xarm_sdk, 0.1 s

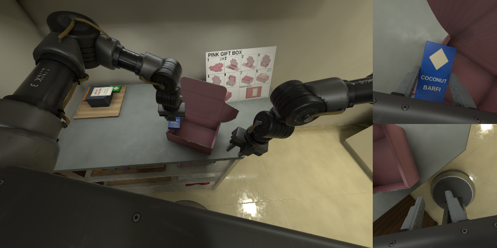R 389 -127 143, 4 21 -98, -19 -96 -21, 40. L 518 154 121, 27 4 -96, 17 -99 1, 56. Base. Head 11 54. Camera 122 15 653, 57 12 -81, 20 -98 0
right.set_servo_cartesian([388.9, -127.1, 143.3, -167.8, 0.0, -11.0])
right.set_gripper_position(308)
left.set_servo_cartesian([518.2, 153.7, 121.1, 179.7, -15.9, 10.0])
left.set_gripper_position(430)
base.move(0.0, 0.0, 0.0)
head.move(11.5, 54.3)

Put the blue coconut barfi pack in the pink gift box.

right.set_servo_cartesian([388.7, -127.0, 143.2, -167.8, 0.0, -11.0])
left.set_servo_cartesian([510.8, 91.5, 122.0, 179.6, -15.4, 0.0])
left.set_gripper_position(355)
head.move(11.3, 54.3)
